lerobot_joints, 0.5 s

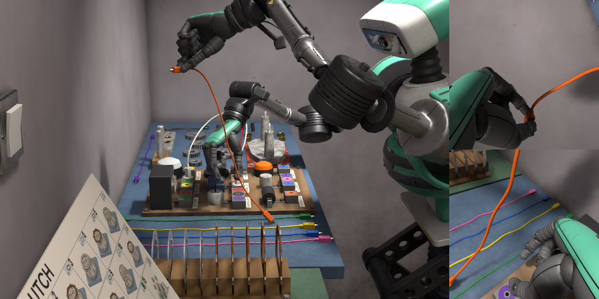R joints 61 43 -41 113 73 -75 30, 498 -57 87, -20 32 -93, 85 52 0, 16, tips 15 25 124, 15 68 125, 6 44 74, -10 40 66, -21 39 59. L joints 127 30 -78 96 67 -78 -7, 588 43 364, 66 40 -64, -52 85 -1, 0, tips 15 -36 124, 16 -59 125, 7 -44 66, -10 -42 59, -22 -41 53. Torso joints 190. Base. Camera 489 1377 591, 1 -96 -29, -100 -1 -2
{"right_j1.pos": 61.4, "right_j2.pos": 42.7, "right_j3.pos": -40.7, "right_j4.pos": 113.3, "right_j5.pos": 72.8, "right_j6.pos": -75.5, "right_j7.pos": 29.6, "right_grip.pos": 17, "right_thumb_x.pos": 15.2, "right_thumb_y.pos": 25.1, "right_thumb_z.pos": 124.2, "right_index_x.pos": 15.4, "right_index_y.pos": 68.4, "right_index_z.pos": 125.1, "right_middle_x.pos": 5.8, "right_middle_y.pos": 44.1, "right_middle_z.pos": 74.3, "right_ring_x.pos": -9.7, "right_ring_y.pos": 40.3, "right_ring_z.pos": 66.1, "right_little_x.pos": -21.3, "right_little_y.pos": 39.5, "right_little_z.pos": 59.1, "left_j1.pos": 126.9, "left_j2.pos": 29.7, "left_j3.pos": -77.8, "left_j4.pos": 95.8, "left_j5.pos": 66.5, "left_j6.pos": -77.8, "left_j7.pos": -6.9, "left_grip.pos": 0, "left_thumb_x.pos": 15.1, "left_thumb_y.pos": -36.1, "left_thumb_z.pos": 124.1, "left_index_x.pos": 15.8, "left_index_y.pos": -59.0, "left_index_z.pos": 125.2, "left_middle_x.pos": 6.9, "left_middle_y.pos": -43.6, "left_middle_z.pos": 66.3, "left_ring_x.pos": -10.1, "left_ring_y.pos": -41.9, "left_ring_z.pos": 58.7, "left_little_x.pos": -21.7, "left_little_y.pos": -40.6, "left_little_z.pos": 53.4, "t1.pos": 190.2, "forward.pos": 0.0, "left.pos": 0.0, "turn_left.pos": 0.0}

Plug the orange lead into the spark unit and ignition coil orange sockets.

{"right_j1.pos": 58.9, "right_j2.pos": 43.3, "right_j3.pos": -41.5, "right_j4.pos": 113.8, "right_j5.pos": 70.7, "right_j6.pos": -73.2, "right_j7.pos": 29.8, "right_grip.pos": 17, "right_thumb_x.pos": 15.3, "right_thumb_y.pos": 25.1, "right_thumb_z.pos": 124.2, "right_index_x.pos": 15.2, "right_index_y.pos": 68.7, "right_index_z.pos": 125.1, "right_middle_x.pos": 5.7, "right_middle_y.pos": 44.0, "right_middle_z.pos": 74.4, "right_ring_x.pos": -9.8, "right_ring_y.pos": 40.3, "right_ring_z.pos": 66.2, "right_little_x.pos": -21.3, "right_little_y.pos": 39.8, "right_little_z.pos": 59.2, "left_j1.pos": 133.2, "left_j2.pos": 28.1, "left_j3.pos": -76.6, "left_j4.pos": 96.8, "left_j5.pos": 68.5, "left_j6.pos": -88.2, "left_j7.pos": -0.7, "left_grip.pos": 0, "left_thumb_x.pos": 15.7, "left_thumb_y.pos": -42.9, "left_thumb_z.pos": 122.6, "left_index_x.pos": 16.5, "left_index_y.pos": -53.9, "left_index_z.pos": 123.9, "left_middle_x.pos": 6.8, "left_middle_y.pos": -43.5, "left_middle_z.pos": 66.1, "left_ring_x.pos": -10.1, "left_ring_y.pos": -42.1, "left_ring_z.pos": 58.7, "left_little_x.pos": -21.4, "left_little_y.pos": -40.6, "left_little_z.pos": 53.4, "t1.pos": 192.5, "forward.pos": 0.0, "left.pos": 0.0, "turn_left.pos": 0.0}
